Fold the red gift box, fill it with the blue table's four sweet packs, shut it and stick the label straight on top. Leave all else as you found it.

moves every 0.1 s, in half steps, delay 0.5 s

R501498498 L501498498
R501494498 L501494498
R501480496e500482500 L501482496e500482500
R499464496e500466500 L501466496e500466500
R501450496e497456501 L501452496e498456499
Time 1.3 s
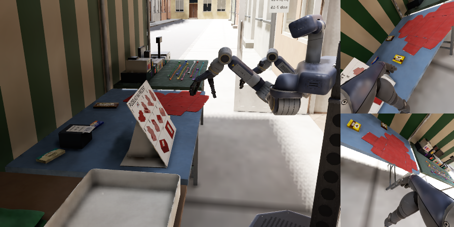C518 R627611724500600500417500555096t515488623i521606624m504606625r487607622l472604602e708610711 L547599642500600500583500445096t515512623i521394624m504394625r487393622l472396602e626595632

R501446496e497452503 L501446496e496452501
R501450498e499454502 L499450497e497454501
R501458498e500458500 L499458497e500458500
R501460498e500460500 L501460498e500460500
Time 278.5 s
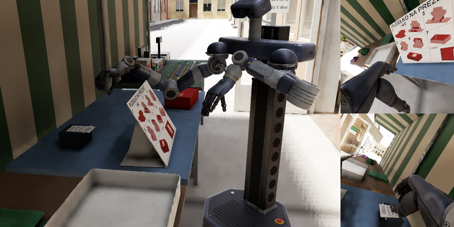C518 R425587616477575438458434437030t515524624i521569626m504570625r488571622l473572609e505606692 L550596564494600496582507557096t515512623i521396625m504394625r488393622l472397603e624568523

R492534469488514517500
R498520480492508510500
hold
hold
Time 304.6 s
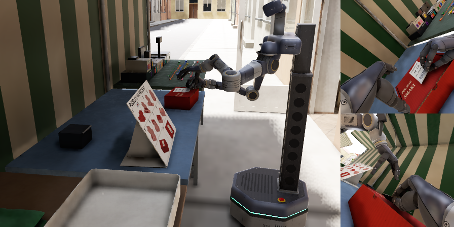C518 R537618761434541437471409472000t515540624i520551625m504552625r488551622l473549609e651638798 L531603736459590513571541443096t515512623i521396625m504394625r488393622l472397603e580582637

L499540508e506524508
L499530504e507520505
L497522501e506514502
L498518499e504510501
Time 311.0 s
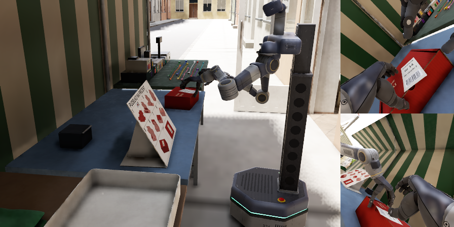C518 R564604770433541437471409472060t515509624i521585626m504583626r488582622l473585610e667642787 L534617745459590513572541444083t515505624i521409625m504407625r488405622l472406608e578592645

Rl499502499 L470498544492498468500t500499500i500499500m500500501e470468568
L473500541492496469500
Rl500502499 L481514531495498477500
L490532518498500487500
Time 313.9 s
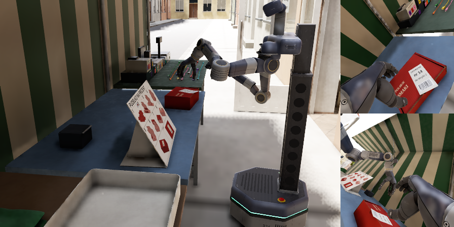C518 R573597779434541437471409472062t515508624i521585626m504585626r488586622l473585610e667642788 L531596743498600501582502444073t515497625i521409625m504409626r488408622l473411609e569570654

R476548453505522493500t500511500i500488500m500487500r500488500l499495498 L515564465508504531500
R471560443505526491500t500508500i500494500m500494500r500494500l500492499 L516570461510504533500t500504499r500494500l499492496e555572434
R468566440507528492500t500502500i500495500m500496500r500495500l500496500 L518572462511504536500e567576437
R467564444507528492500t500503500l500495500 L518570466510504533500e576586448
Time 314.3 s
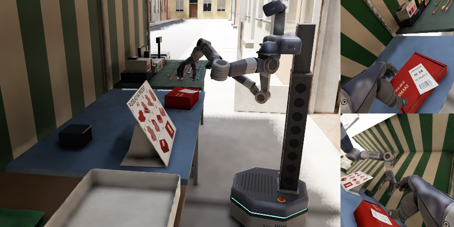C518 R572599778433541439469409472052t515513624i521580626m504580626r488581622l473583611e668642786 L531598742495600502582505444085t515503625i521403626m504404626r488404622l473406608e570572651

R464556451505526491500t500502499i500497499m500498499l500496500 L512562479507502524500e564576468
R463544460505520493500t500509498i500494499m500497499 L502552488504502514500e548556485
R460528475503512497500t500501500i500499500m500499500 L497542497e529538495
R461510490t500504500i500498500m500499500 L496532501499500504500e514522503
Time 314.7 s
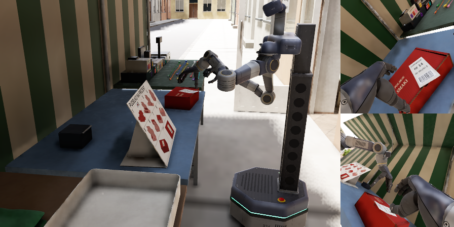C518 R566610768426547451460412475030t515524624i521570626m504569626r488570622l472574609e678641776 L533611735474596508578526443096t515512623i521394624m504394626r488394622l472397603e582587637

R467502497t500497501i500503500m500501500 L497524501
R475500498m500501500 L499518502
R482498498 L500508500
R485500499 Lm500501500
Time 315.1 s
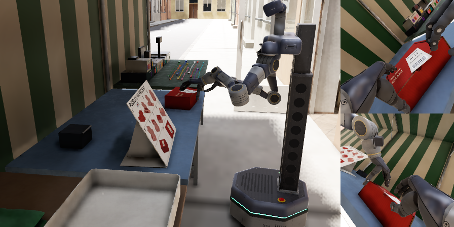C518 R557621758422553466452415479021t515529623i521564625m504566625r488568622l472570609e680641776 L534624731460590514571540443096t515512623i521394624m504394626r488393622l472396602e593601633

L500506500499500497500
Li501502501m500502500
hold
L500504500i501503501
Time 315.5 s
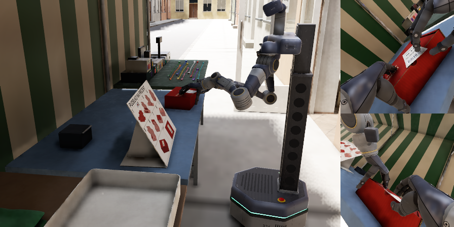C518 R550622757422553467451415479025t515527624i521567625m504567625r488568622l472570609e674642782 L534628731458590514570542443096t515512623i521393624m504392625r488393622l472396602e594603633

Lm500503500
hold
Rt500505500i500496500m500495500r500494500l500495500 Li500504501m500503501
R500498500
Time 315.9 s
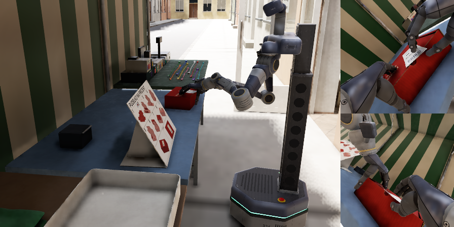C518 R549622757422553467451415479025t515527624i521567625m504567625r488568622l472570609e673642783 L533628731458590514570542443096t515512623i521393624m504392625r488393622l472396602e595603633

Rm500495500r500494500l500495500 Li500504502
Rt500504500i500496500m500495500r500494500l500495500
R502500501m500495500r500494500l500495500 Lm501503501
Rt500504500i500496500m500495500r500494499l500495500
Rt500504500i500496500m500495500r500494499l500495500 Li501505501
Rt500504500i500496500m500495500r500495500l500495500
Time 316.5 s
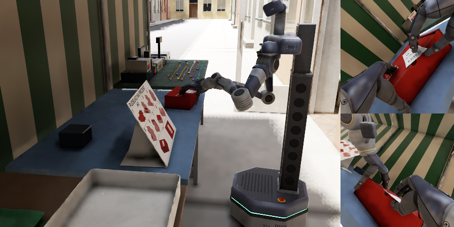C518 R548622757422553467451415479016t515531624i521564625m504562625r488562622l472565609e673642783 L533628731458589514570542443096t515512623i521393624m504393625r488393622l472396602e595603633

Rt500504500i500496500m500495500l500495500 Lm500504501
Rt500504500i500496500r500498500 Li500505502
Rt499505500i500496500m500499500
Rt499500500i500495500 Li500507502
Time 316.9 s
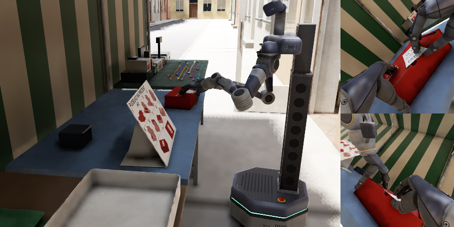C518 R548622757422553467451415479007t515536624i521559625m504556625r488554621l472558609e673642783 L533628731458589514570542443096t515512623i521394624m504393625r488393622l472396602e595603633

Rt500504498i500499499m500497498r500497500l501496500
Rt501510496i500497498m500495498 Li500508502
Rt502516494i500495497m501494497 Li500509502
Rr500498499l500499500 Li500510503
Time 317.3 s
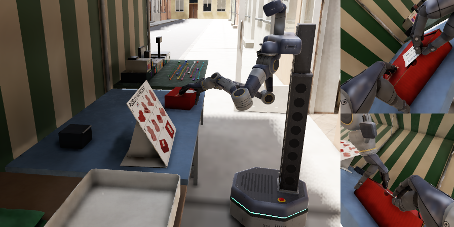C518 R549622757422553467452415479000t515539625i521554626m504553626r488551622l472553609e673642783 L533628731458589514570542443096t515512623i521394624m504393625r488393622l472396602e595603633

Ri499493497r500498499 Li500512503
Rt501513495 Li500513503m500502500
hold
hold
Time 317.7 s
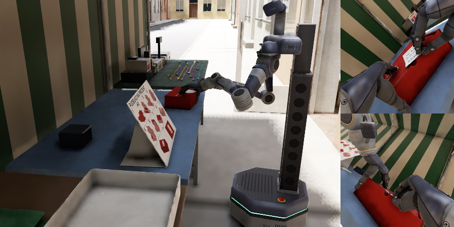C518 R548622757422553467452415479000t515540624i521554625m504552626r488549622l473549609e673642783 L533628731457589514570543443096t515512623i521395624m504394626r488393622l472396602e595603633

R500494500r501498499 Li500512503m501500500
R499486502
R497478503 Lm500499500
R494474504
R494472506 Lm500498500
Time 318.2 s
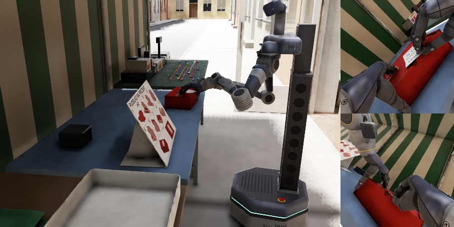C518 R549622757422553467452415479000t516541624i521554625m504552625r487549622l472549609e673642783 L533628731457589515570543443096t515513623i521397625m504396625r488393622l472396602e595603633

R494474506
R496484505 Lm500499500
hold
hold
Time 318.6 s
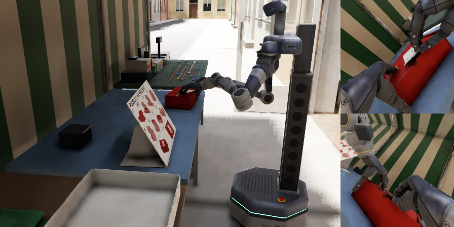C518 R548618758422553467451415479000t516541624i521553624m504551625r488547621l472549609e671642785 L533628731457589515570543443096t515513623i521397625m504395625r488393622l472396602e595603633

hold
R496490505
R491478507
R486470510
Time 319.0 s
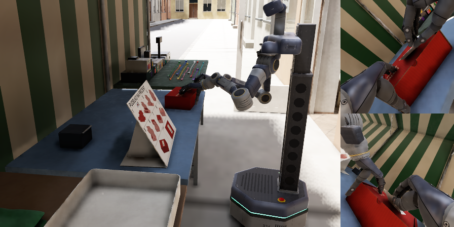C518 R547615759422553467451415479000t516542623i521553624m504551625r488547621l472549609e668642788 L533628731457589515570543443096t515513623i521397625m504394626r488393622l472396602e595603633

R484466509
R486460510
R486460510
R484462509
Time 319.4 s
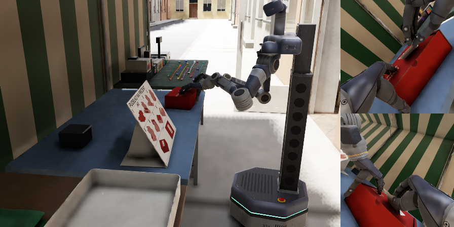C518 R545613759422553467451415479000t516542623i521553624m504551625r488547621l472549609e666642789 L533628731457589515570543443096t515513623i521397625m504394626r488393622l472396602e595603633

R483466511t501511496i500494498
R487470508
R489476507
R494486504
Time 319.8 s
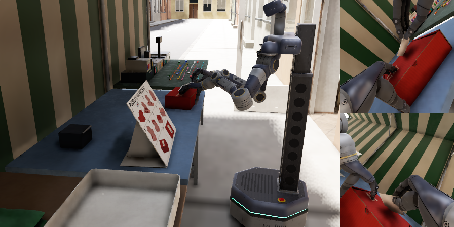C518 R542605762422553467451415479000t516542623i521553625m504551625r488547621l472549609e659640795 L533628731457589515570543443096t515513623i521397625m504394626r488393622l472396602e595603633

hold
hold
hold
R496502501499490502500 L503498497
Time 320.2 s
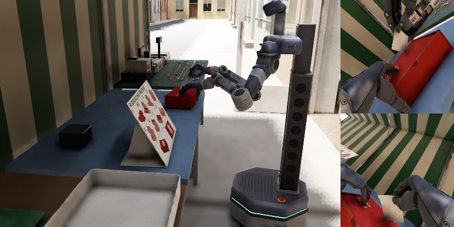C518 R538598764422553467451415479000t516542623i521553625m504551625r488547621l472549609e652639798 L533628731457589515570543443096t515513623i521397625m504394626r488393622l472396602e595603633

R488502504499478504500e480484544 L506484496
R485504507497474503500 L508468496i500510502
R485504507497474503500 L508454496
R485502505499474504500 L502438505i500492499
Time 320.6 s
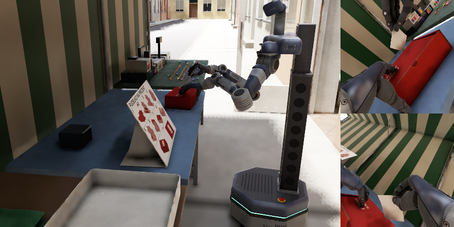C518 R538598764422553467451415479000t516542623i521553625m504551625r488547621l472549609e651638799 L533628731457589515570543443096t515513623i521397625m504394626r488393622l472396602e595603633

R488498504496476505500 L495428513i500487497e457448513
R495498502497486503500 L493432519i500489497e456448516
L491444518i500494498e464458517
L493454514
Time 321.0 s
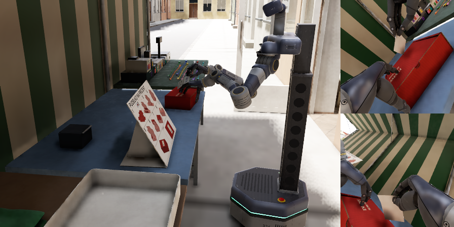C518 R535599764428551453458414472000t516542623i521553625m504551625r488547621l472549609e647635807 L534622730459590513571541443096t515513623i521408627m504394626r488393622l472396602e592599632

L494464511
L498480506
hold
R502498501500498500500t501510497r500499499
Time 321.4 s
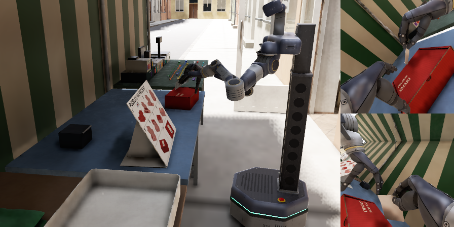C518 R533599764433549444463413469000t516542623i521553625m504551625r488547621l472549609e643633810 L532608734459590513571541442096t515513623i521395624m504394626r488393622l472396602e584589635

hold
Rr500501500
hold
hold
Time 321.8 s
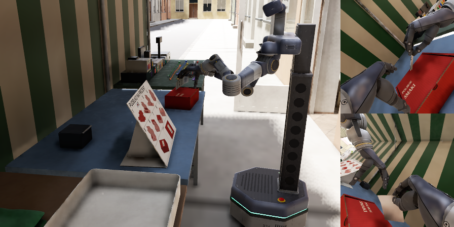C518 R533599764433549444463413469000t516542623i521553625m504551625r488547621l472549609e643633810 L531603735459590513571541442096t515513623i521394624m504394626r488393622l472396602e581586637

hold
hold
hold
R501516498499502502500
R501534498499504504500
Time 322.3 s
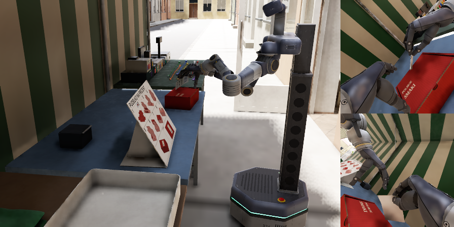C518 R533599764433549444463413469000t516542624i521554625m504551625r488547620l472549609e643633810 L531603735459590513571541442096t515513623i521394624m504394626r488393622l472396602e582586637

R506540496
R513540494
R519542494498500499500
R521540495
R518536496499500504500
R513532498496500505500
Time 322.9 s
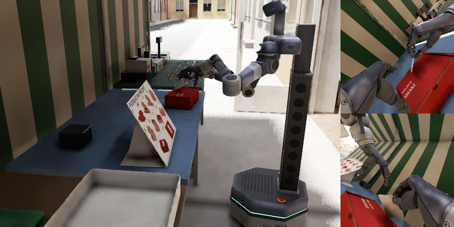C518 R533605764431547445464412470000t516542624i521554625m504551625r488547620l472549609e646635806 L531603735459590513571541442096t515513623i521394624m504394626r488393622l472396602e582586637

R511526498494500506500
R509520499495500507500
R506512500496500505500
hold
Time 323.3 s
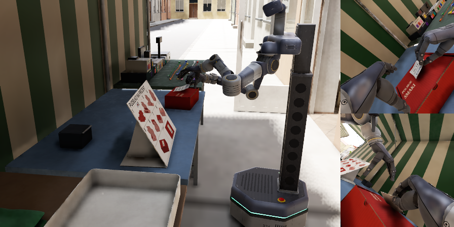C518 R537614763431546444464411471000t516542624i521554625m504551625r488547620l472549609e652638801 L531603735459590513571541442096t515513623i521394624m504394626r488393622l472396602e582586637

hold
hold
L505518515
L510538531
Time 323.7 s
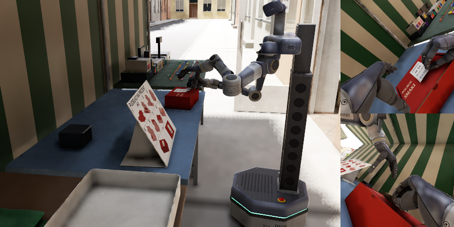C518 R538618762429541443468409474000t516542624i521554625m504551625r488547620l472549609e655640797 L531603735459590513571541442096t515513623i521394624m504394626r488393622l472396602e582586637

L513554543500498500500
L515564548e487540542
L514564543e493538538
L509558535e500536530
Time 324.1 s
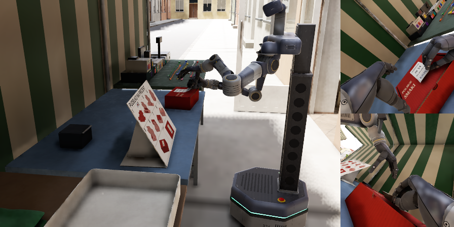C518 R538618762429541442468409474000t516542624i521554625m504551625r488547620l472549609e655640797 L532604736459590513571541442096t515513623i521394624m504394626r488393622l472396602e581587638

L503548520e504530518
L499540508e508524507
L497532501e510518501
L498524499e508512501
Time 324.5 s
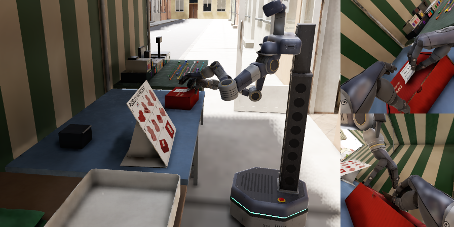C518 R538618762429541442468409474000t516542624i521554625m504551625r488547620l472549609e655640797 L534618746459590513571541443096t515513623i521394624m504394626r488393622l472396602e579596646

L500520500
L498520499
L498520499i501503501
Li501505502m500503501
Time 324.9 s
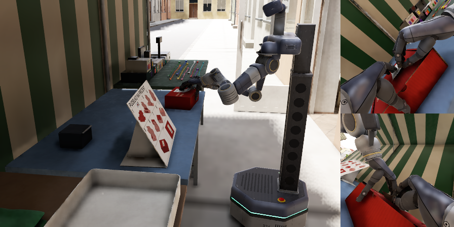C518 R538618762429541442468409474000t516542624i521554625m504551625r488547620l472549609e655640797 L534627749459590513571541443096t515513623i521394624m504394626r488393622l472396602e581601648

Lm500504501
Li501507503m500505501
Rt502508497i499495498m500496498r500501500 Li501508503m501506501
R502496501t501503499i500498499m500499499 L498514499
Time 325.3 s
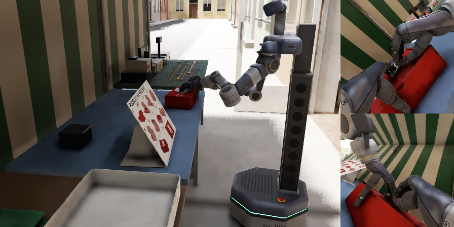C518 R538618762429541443468409474000t516541624i521553625m504551625r488547620l472549609e655639797 L534629749457589515570544444096t515513623i520390622m504390624r488393622l472396602e582603648

R501496498t500499500i500501500m500501500l500501500 Li502509503m501507502
R501496498t500498500i500503500m500502500r500502500l500503500
Rt500497500i500504500m500504500r500503500l500504500 Li502509503m501507502
R502496501t501497500i500505500m500504500r500505500l500505500 Lm501507502
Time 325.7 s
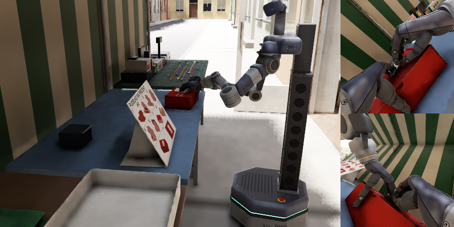C518 R538618762429541443468409474000t516541624i521553625m504551625r488548620l472549609e655639797 L534629749456589515570544444096t515512623i520391623m504391624r488393622l472396602e583604648

R502496501t501493499i500507500m500509500r500511501l500514500 Li501509503m501508502
Rt501493499m500508500r499512501
R500498500t501494499i500503501l500506500 Li501510503
Ri500501501l500502500 Li501511503m500508501
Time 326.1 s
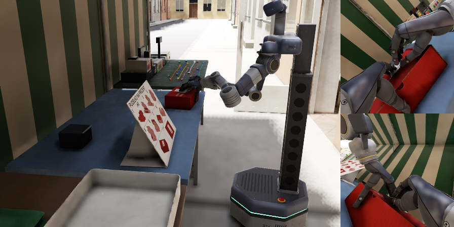C518 R538618762429541442468409474004t514537625i521557625m504555625r488550620l472553609e655639797 L534628749456588515570544444096t515512623i521392623m504392625r488393622l472396602e583604648

R501498503t501499500 Li501511503m500509501
Li501512503
Li501513503
Rt501501501 Li501513503
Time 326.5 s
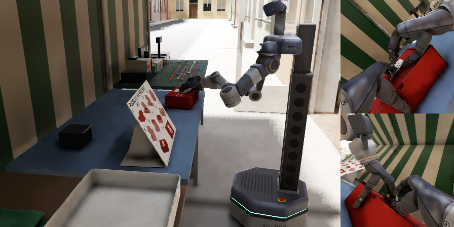C518 R538617762429541442469409474019t515529624i521563625m504563625r488562621l472565609e654639798 L534628749456588515570545444096t515512623i521393624m504392625r488393622l472396602e583604648

Rt500502501 Li500514504
R504500501 Li500515504m501508502
R506500502t500502500 Li501514504
R509498503
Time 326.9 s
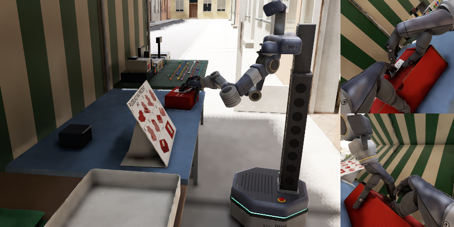C518 R538617762429541442469409474020t515527624i521563626m504563625r487563621l472565609e654639798 L533628749456588515570545444096t515512623i521394624m504393625r488393622l472396602e582604648

R513496505t500502499 Li501514503m501508502
R517496506t500503499
R519496507t501504499
R514498507 Li500513503m500507501
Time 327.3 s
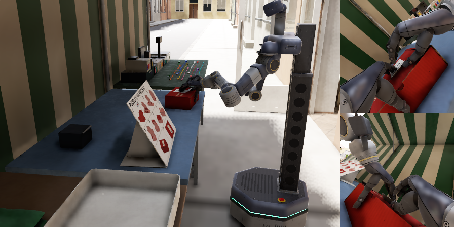C518 R539617762429541442468409474019t515529625i521563626m504563625r487563621l472565609e655639797 L533628749456588515570545444096t515513623i521395624m504394625r488393622l472396602e582604648

Rt501500500
Rt500499500 Li500513503m500507501
hold
hold
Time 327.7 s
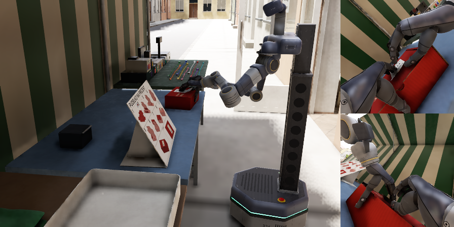C518 R541617763429540442469409474017t515531624i521563626m504563625r487563621l472565609e657640796 L533628749456588515569545444096t515513623i522396624m504394626r488393622l472396602e582604648

hold
Li500513503
Lm500506501
R498500499
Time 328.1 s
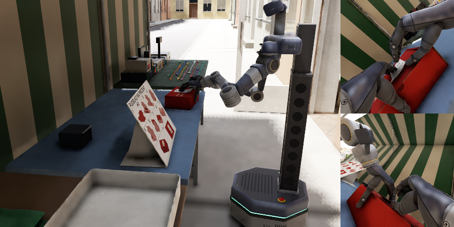C518 R542617764429541442468409474017t515531624i521563626m504563625r487563621l472565609e658640796 L533628749456588515570545444096t515513623i521396624m504394625r488393622l472396602e582604648

hold
hold
hold
R510498501
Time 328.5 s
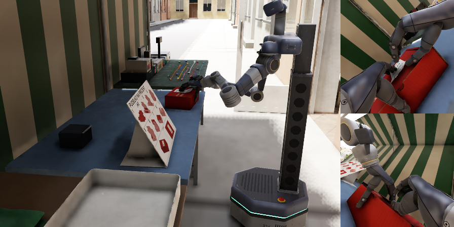C518 R542617763429541442468409474018t515530624i521563626m504563625r487563621l472565609e658640796 L533628749456588515570545444096t515513623i521396624m504394625r488393622l472396602e582604648

R521496505
R533494509
R540488514
R548478521 Lm501505501
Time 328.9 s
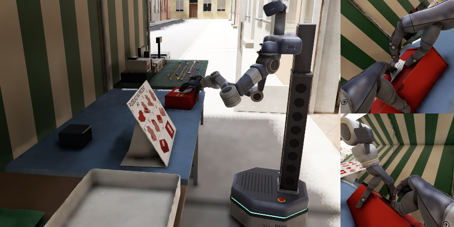C518 R542617763429541442468409474018t515530624i521563626m504563625r487563621l472565609e658640796 L533628749456588515569545444096t515513623i521395624m504394625r488393622l472396602e582604648

R557468531
R563458537
R564450542 Li501513503
R563450543
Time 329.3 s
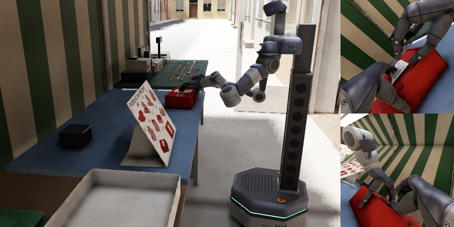C518 R550615766429541443468409474018t515530624i521563626m504563625r487563621l472565609e663641792 L534628749456588515569545444096t515513623i521395624m504394625r488393622l472396602e582604648

R559454542
R551460535
R539468527
R523482514
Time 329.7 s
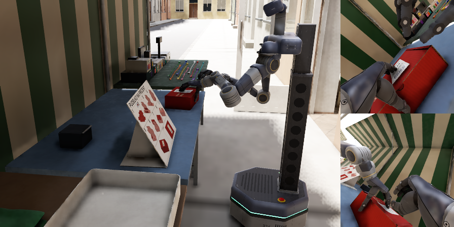C518 R562607773429541443468409475018t515530624i521563626m504563625r487563621l472565609e669642787 L534628749456588515570545444096t515513623i521395624m504394625r488393622l472396602e582604648

R507494505
hold
hold
Lm500505501
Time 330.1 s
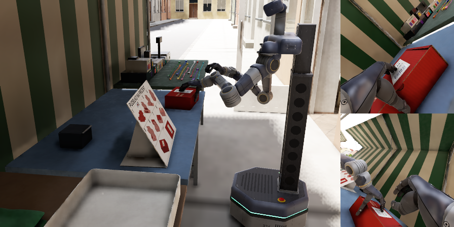C518 R573598781429541443468409474018t515530624i521563626m504563625r487563621l472565609e670642785 L533628749456588515570545444096t515513623i521395624m504394625r488393622l472396602e582604648

L501516496t500496501i500514503m500507500r500504500l500503502
L503508497t500488502i500516502m500513500r500512500l500509505
L506494496t500492501i500515501
L508478494t500498501i500509501m500514501r500510500l500508504
L510462495i500508501m500506501r500504500l500503501e480468502
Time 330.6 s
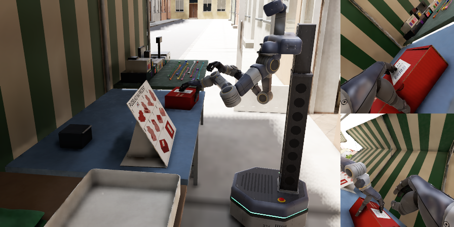C518 R574597782429541442468409475018t515530624i521563626m504563625r487563621l472565609e670642785 L533628749456588515570545444096t515513623i521395624m504394625r488393622l472396602e582604648

L510446497t499496501i500502501m500499500r500503500l500502501e478462503
L511440500499500497500t500491501i500503500m500499499e477462505
L502450507497498490500t500498500m500503500e471458517
L490464518494498481500t500498499
